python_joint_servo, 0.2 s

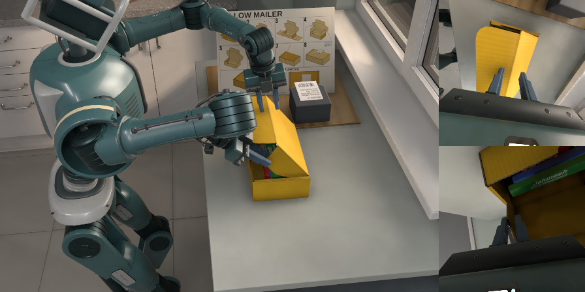R joints 110 20 -131 128 -141 82 140, 458 -117 145, 77 -14 -62, 25 97 8, 16. L joints 95 16 -87 85 -93 91 -29, 505 21 218, 14 -2 -99, 98 -14 14, 32. Torso joints 436. Base. Camera 180 -1105 1056, 12 76 -64, 98 -19 -5
right.servo_j([1.927, 0.344, -2.292, 2.240, -2.469, 1.435, 2.437])
right.gripper.move(0.016)
left.servo_j([1.650, 0.287, -1.511, 1.490, -1.621, 1.590, -0.512])
left.gripper.move(0.032)
torso.move(0.436)
base.move(0.000, 0.000, 0.000)

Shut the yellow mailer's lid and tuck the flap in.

right.servo_j([1.940, 0.351, -2.274, 2.258, -2.436, 1.435, 2.426])
left.servo_j([1.649, 0.287, -1.512, 1.492, -1.623, 1.589, -0.510])
